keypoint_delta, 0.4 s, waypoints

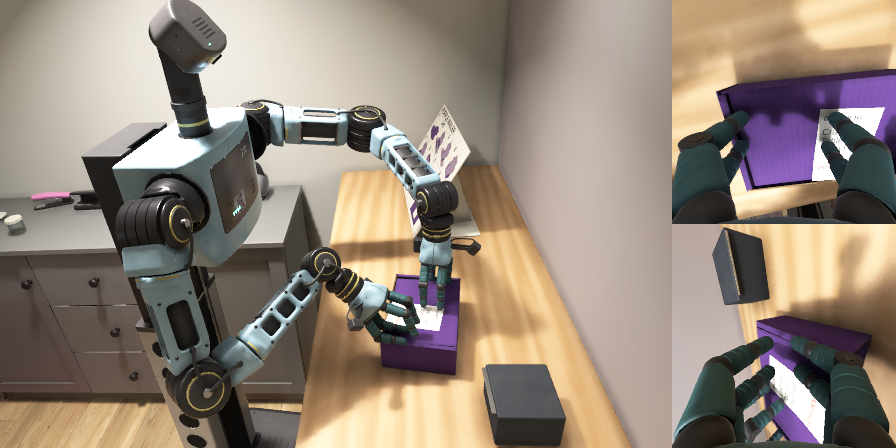R 80 700 752, 73 66 -17, -64 75 16, 17, tips 18 -18 131, 19 15 130, -19 19 131, -19 -18 131. L 162 706 886, 0 100 -5, -34 -5 -94, 83, tips 19 54 132, 19 -44 132, -19 -49 133, -19 52 132. Base. Camera 1643, -5 51 86, 100 9 0

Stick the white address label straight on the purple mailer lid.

R499511498529466492468536508i500547500m500514503r500500499 L499523500489498472502500529t500528489i500441470m500452477r500531489 B500500499
